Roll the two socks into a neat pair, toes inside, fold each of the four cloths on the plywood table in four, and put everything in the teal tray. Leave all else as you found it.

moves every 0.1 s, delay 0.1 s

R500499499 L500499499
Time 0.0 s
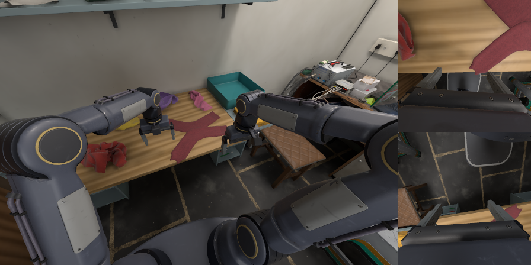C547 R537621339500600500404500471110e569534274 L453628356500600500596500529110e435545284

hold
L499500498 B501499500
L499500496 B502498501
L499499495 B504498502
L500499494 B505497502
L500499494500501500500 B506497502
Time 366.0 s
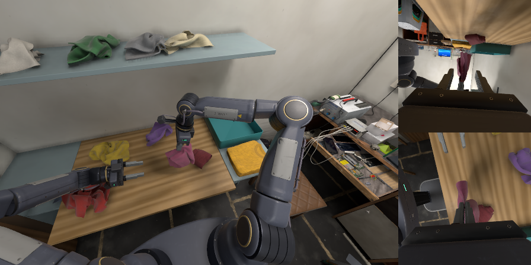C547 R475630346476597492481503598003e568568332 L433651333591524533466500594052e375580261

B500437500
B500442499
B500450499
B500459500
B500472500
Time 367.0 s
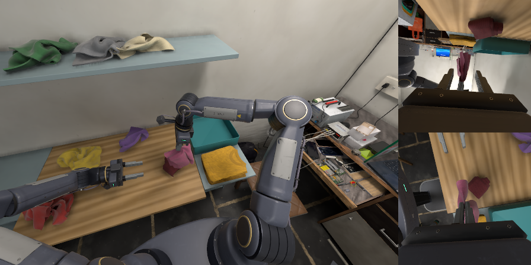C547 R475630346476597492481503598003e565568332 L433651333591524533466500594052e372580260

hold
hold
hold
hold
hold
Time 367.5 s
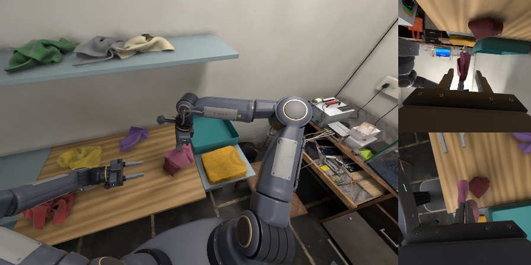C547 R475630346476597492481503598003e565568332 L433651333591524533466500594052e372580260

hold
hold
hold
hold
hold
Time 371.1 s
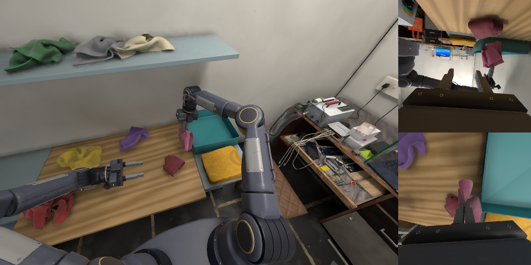C547 R476650396476597492590525536003e544586344 L433651333591524533466500594052e372580259

R522509508499503503500
R527510509499500503500
R531511509499500504500
R531511508499500504500
R530512507499500504500
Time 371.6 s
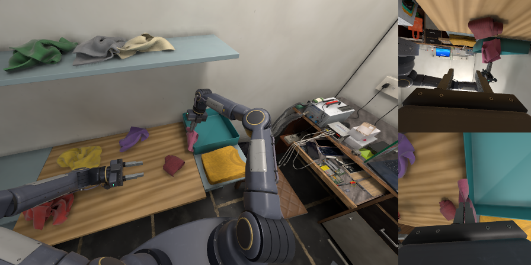C547 R490657402470595491591531527003e555591344 L433651333591524533466500594052e372580259

R528514506499500503500
R527516507499500503500
R524518506499500503500
R523520506499500503500
R522521505499500503500
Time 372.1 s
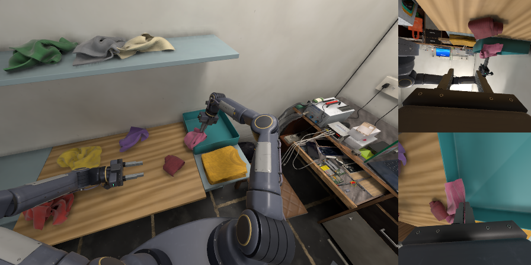C547 R504666406464593489589537527003e563599345 L433651333591524533466500594052e371580259

R520521504499500503500
R513514502
hold
hold
hold
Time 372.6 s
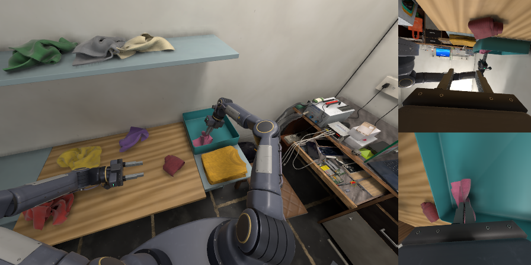C547 R510673408461591488587541526003e565603345 L433651333591524533466500594052e371580259

hold
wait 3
R506504500500500501500
R512509502
R515513504500500502500
R514514504500500502500
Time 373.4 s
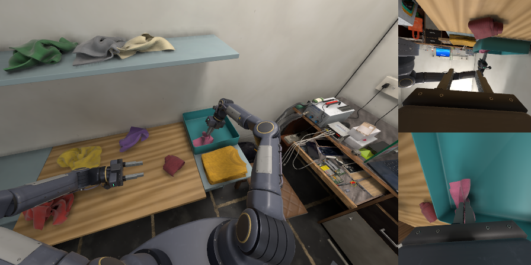C547 R513675409461591488587541526003e565605345 L433651333591524533466500594052e371580260

R514515504
R513515504499500501500
R512516504499500502500
R512518503500500502500
R512520503500500502500
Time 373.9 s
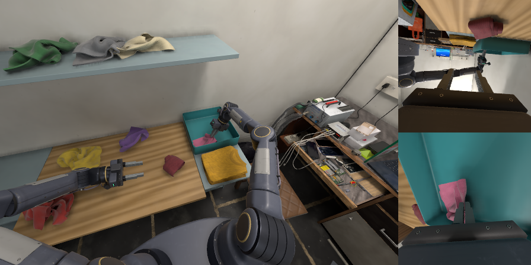C547 R520684412457589487586545526003e565615345 L433651333591524533466500594052e371580259

R510519503500500502500
R506512501
hold
R501500499500500500500
hold
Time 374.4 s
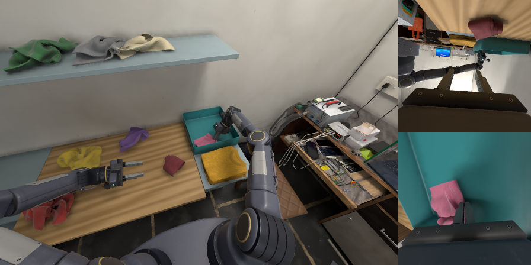C547 R524691413455588487584547526003e563620346 L433651333591524533466500594052e371580259

hold
R501500499500500500506
R502501499500500500511
R503501500
R503500500
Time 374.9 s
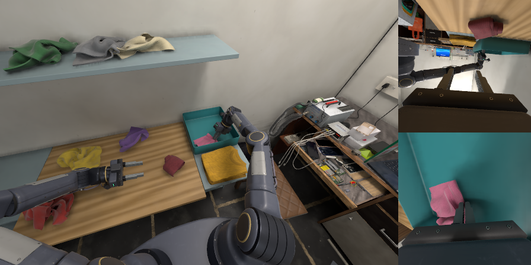C547 R524691413455588486584547526003e562621346 L433651333591524533466500594052e371580260

R504498500
R504495500
R505491500
R505488500
R505487499
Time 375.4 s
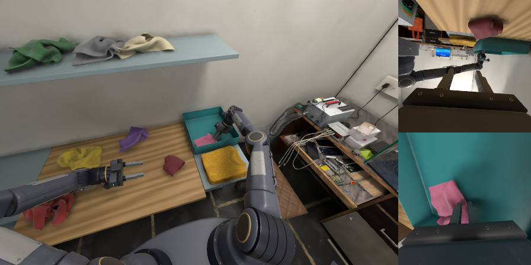C547 R526690414455588486584547526014e561620346 L433651333591524533466500594052e371580259

R502486499501500499500
R498484498503501494500
R494482496507501489497
R488481492509501487500
R482479489509501487500
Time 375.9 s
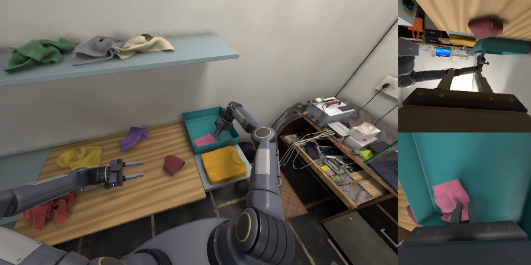C547 R525681413465593493589536528014e569606344 L433651333591524533466500594052e371580259

R476476487508501487500
R471474486508501487500e485458496
R467473484509501487500
R467473483508501487500
R479482488505501492500
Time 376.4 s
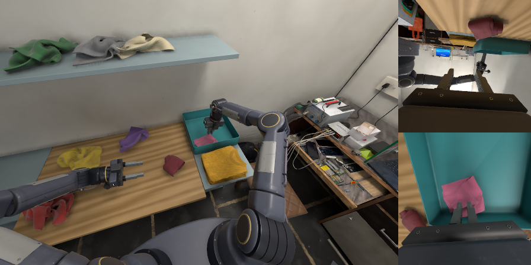C547 R513670407486599507595512530011e564588342 L433651333591524533466500594052e371580260

R493493496502501497503
R501500500
hold
R500499499500500501496
hold
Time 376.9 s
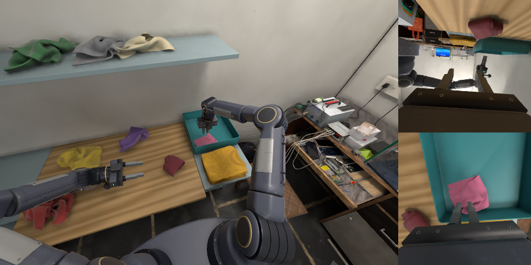C547 R507666405493599512596503529014e560583341 L433651333591524533466500594052e371580259

R501499499
hold
hold
R487513499497499500500
R474526499495499499497
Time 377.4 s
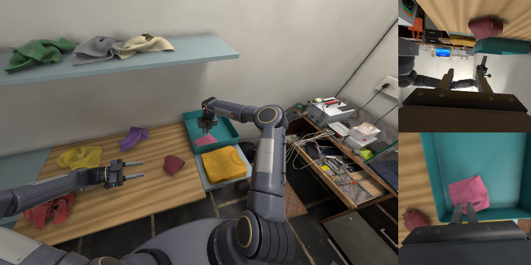C547 R507666405493599512596504529010e560583341 L433651333591524533466500594052e372580260

R470533498493500499500
R475530498494500500495
R483528498494500500500
R489525499495500500500
R495523499497500500500
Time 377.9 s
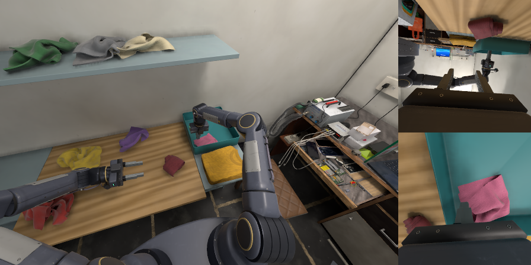C547 R495681404493600501595506529000e547597347 L433651333591524533466500594052e372580259

R499521499
R501519499
R501516500500500500500
R501510500
hold
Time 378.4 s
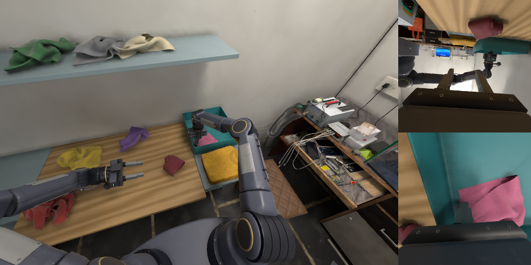C547 R493692404494600498595507529000e543605348 L433651333591524533466500594052e372580259

hold
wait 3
R500500499
hold
R501501499
R501501499
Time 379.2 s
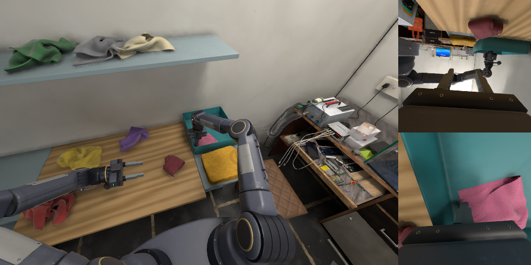C547 R493693404494600498595507529000e543606348 L433651333591524533466500594052e372580259

hold
R500500499
hold
hold
hold
R501500499
hold
R501501499
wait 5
R500500500
R500500503
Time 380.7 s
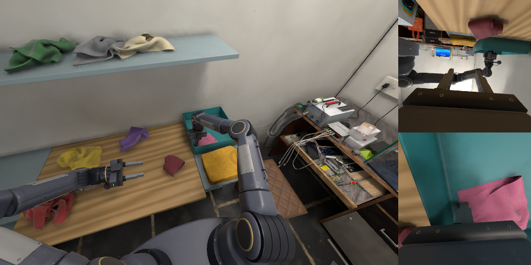C547 R493694404494600498596507529000e543606348 L433651333591524533466500594052e372580260

R499500505
R499501505
R499500505
R499500506
R499500506
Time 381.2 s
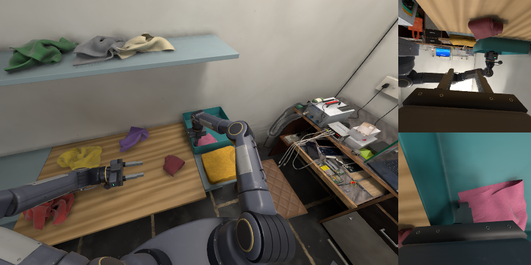C547 R493694407494600498596507529000e540608349 L433651333591524533466500594052e372580260

R500500505
R500500505
R499500505
R499500504
hold
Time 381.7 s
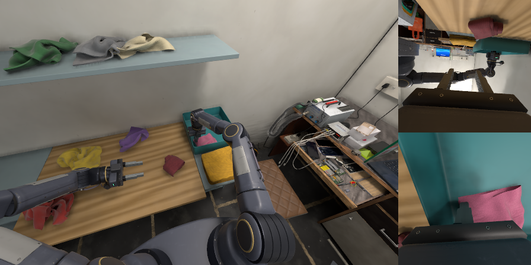C547 R492694410494600498596507529000e536612348 L433651333591524533466500594052e372580260

R501500500
hold
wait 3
R501494499
R502489499
R502487498
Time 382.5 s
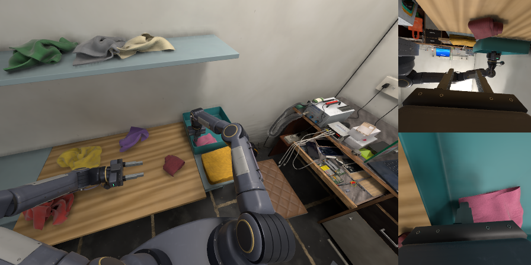C547 R492693410494600498595507529000e536611348 L433651333591524533466500594052e372580259

R503490497
R508492495
R513493493
R515495492
R515497492
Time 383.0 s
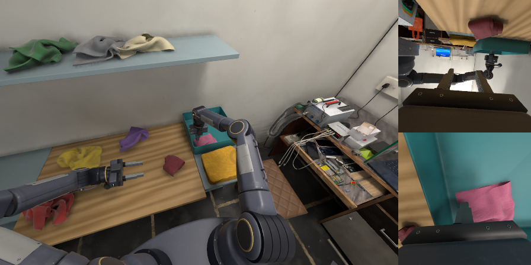C547 R496688409494600498595507529000e541606348 L433651333591524533466500594052e372580259

R510501494
R505506496
R501511498
R501514499
R501510499
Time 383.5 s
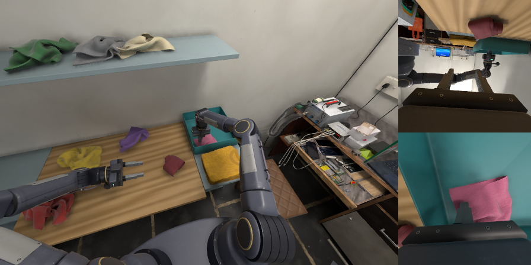C547 R499692407494600498595507529000e546605348 L433651333591524533466500594052e372580259

hold
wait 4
R501500499
R500501499
hold
R500501499
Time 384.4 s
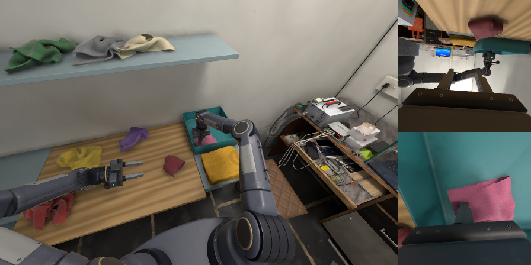C547 R499694407494600498596507529000e546607348 L433651333591524533466500594052e372580259

hold
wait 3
R499500501500502500500
R497500503500504500500
R495501504500505501500
R495500504500505501500
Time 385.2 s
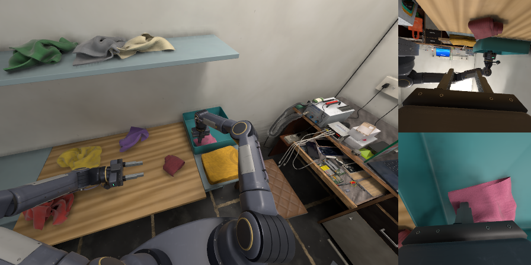C547 R498694408494600498597507525000e544608348 L433651333591524533466500594052e372580260

R495500504500505500500
R495500504500505500500
R496500504500505500500
R496500504499505500500
R495500504499505500500
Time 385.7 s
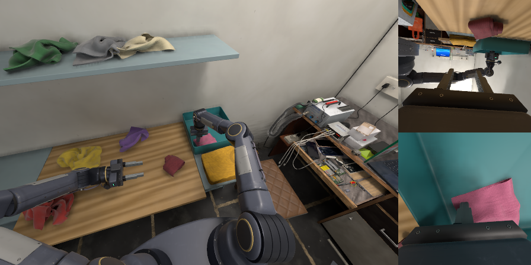C547 R495694410494600498598507516000e540610349 L433651333591524533466500594052e372580260

R495500504500505500500
R496500503500505500500
R496500504500505501500
R496500504500505501500
R496500503500504500500
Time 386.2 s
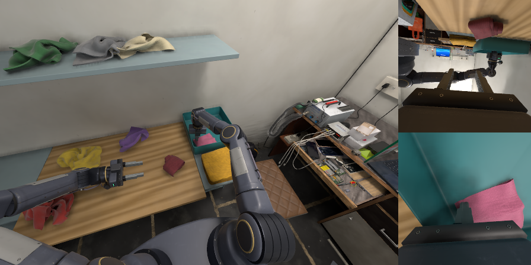C547 R493694413493600498600507507000e535613348 L433651333591524533466500594052e372580260

R497500502500503500500
hold
hold
hold
hold
R502490498
